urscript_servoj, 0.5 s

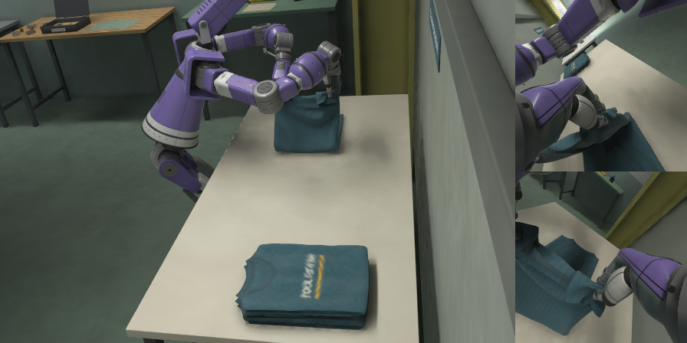R joints 102 61 -58 89 104 -81 -38, 528 -276 1032, -2 -4 -100, 44 90 -5, 3, tips 15 31 124, 21 49 125, 5 49 126, -13 48 122. L joints 118 5 -82 96 108 -63 -28, 344 -186 1033, -1 -3 -100, 43 90 -3, 2, tips 15 -37 125, 21 -54 127, 6 -54 126, -13 -49 122. Torso joints 414. Base. Camera -114 -2184 1858, 14 86 -50, 97 -23 -13
servoj([1.7846, 1.0715, -1.0151, 1.5505, 1.8110, -1.4179, -0.6647]) # right
rq_move(247) # right
set_thumb([0.015, 0.031, 0.124]) # right
set_index([0.021, 0.049, 0.125]) # right
set_middle([0.005, 0.049, 0.126]) # right
set_ring([-0.013, 0.048, 0.122]) # right
servoj([2.0649, 0.0932, -1.4338, 1.6835, 1.8925, -1.0959, -0.4804]) # left
rq_move(249) # left
set_thumb([0.015, -0.037, 0.125]) # left
set_index([0.021, -0.054, 0.127]) # left
set_middle([0.006, -0.054, 0.126]) # left
set_ring([-0.013, -0.049, 0.122]) # left
set_torso([0.414])
set_base([0.000, 0.000, 0.0000])

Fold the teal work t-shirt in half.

servoj([1.7567, 0.8992, -1.0783, 1.5194, 1.6618, -1.3502, -0.5660]) # right
rq_move(255) # right
set_thumb([0.020, 0.071, 0.106]) # right
set_index([0.018, 0.026, 0.113]) # right
set_middle([0.005, 0.036, 0.118]) # right
servoj([1.9342, 0.2887, -1.4355, 1.7624, 1.8787, -1.0968, -0.6332]) # left
rq_move(255) # left
set_thumb([0.021, -0.075, 0.104]) # left
set_index([0.019, -0.028, 0.114]) # left
set_middle([0.005, -0.041, 0.120]) # left
set_ring([-0.013, -0.048, 0.121]) # left
set_base([0.000, 0.000, 0.0003])
